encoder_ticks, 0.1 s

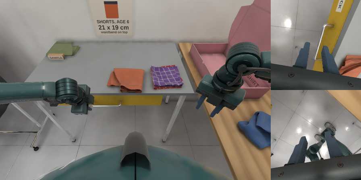R joints 91 64 -96 126 -93 85 -78, 362 -247 931, 0 0 -100, -65 -76 0, 40. L joints 79 52 -106 115 -131 64 -13, 457 211 823, 39 0 -92, 92 1 39, 27. Torso joints 390. Base. Head 0 48. Camera 108 0 1316, 67 0 -74, 0 -100 0
3079,2780,955,3478,990,3020,1161,40,2945,2644,840,3361,557,2772,1898,27,390,0,0,2048,2048,2595

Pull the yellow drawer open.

3078,2780,954,3478,989,3020,1161,40,2914,2615,822,3307,489,2724,1925,27,390,0,0,2048,2048,2595
